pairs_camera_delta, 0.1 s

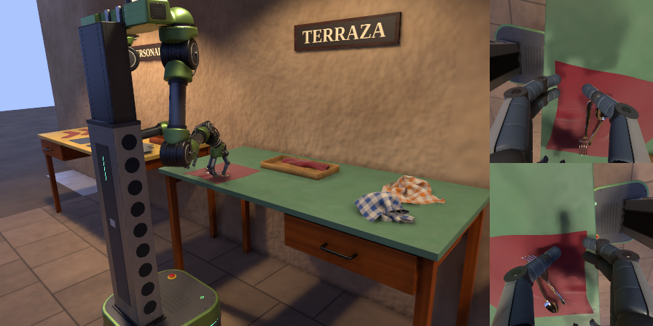R -124 51 1773, 4 96 27, -76 20 -62, 32, tips 0 -25 145, 12 25 147, -12 24 146. L -294 9 1946, 4 96 27, 64 -23 73, 32, tips 0 25 146, 12 -24 147, -12 -24 146. Base. Camera 1355, -4 -96 -26

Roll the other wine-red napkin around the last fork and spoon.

R: position x=-5 y=+13 z=+12 rotation rx=+0.0 ry=-0.1 rz=+0.0 grip=+1 thumb thumb_x=+0 thumb_y=+0 thumb_z=+0 index index_x=+0 index_y=+0 index_z=+0 middle middle_x=+0 middle_y=+1 middle_z=+0 | L: position x=+2 y=+15 z=+5 rotation rx=-0.1 ry=-1.7 rz=-0.4 grip=+1 thumb thumb_x=+0 thumb_y=+0 thumb_z=+0 index index_x=+0 index_y=-1 index_z=+0 middle middle_x=+0 middle_y=+0 middle_z=+0 | base forward=+0 left=+0 turn_left=+0.0
